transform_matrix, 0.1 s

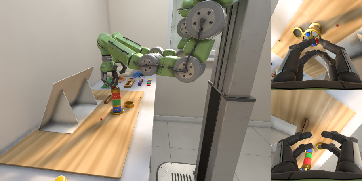R 545 -278 1000, 0 0 -100, -88 -47 0, 22, tips 18 -19 130, 18 19 130, -18 19 130, -18 -19 131. L 523 -35 989, -5 -4 -100, 69 72 -6, 7, tips 18 12 147, 18 -11 147, -18 -7 146, -18 5 146. Base. Camera 238 777 1260, 15 -93 -34, -99 -16 -2
right matrix: 0.466 -0.885 -0.002 0.545 -0.885 -0.466 0.004 -0.278 -0.004 0.000 -1.000 1.000; gripper: 0.022; thumb: 0.018 -0.019 0.130; index: 0.018 0.019 0.130; middle: -0.018 0.019 0.130; ring: -0.018 -0.019 0.131
left matrix: -0.719 0.693 -0.049 0.523 0.695 0.718 -0.040 -0.035 0.007 -0.063 -0.998 0.989; gripper: 0.007; thumb: 0.018 0.012 0.147; index: 0.018 -0.011 0.147; middle: -0.018 -0.007 0.146; ring: -0.018 0.005 0.146
base: 0.000 0.000 0.000

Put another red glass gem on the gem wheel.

right matrix: 0.466 -0.885 -0.002 0.545 -0.885 -0.466 0.003 -0.279 -0.003 0.000 -1.000 1.000; thumb: 0.018 -0.019 0.131; middle: -0.018 0.019 0.131
left matrix: -0.719 0.693 -0.048 0.523 0.695 0.718 -0.040 -0.034 0.006 -0.062 -0.998 0.985; gripper: 0.000; thumb: 0.019 0.005 0.144; index: 0.018 0.000 0.143; middle: -0.018 0.000 0.143; ring: -0.018 -0.001 0.143
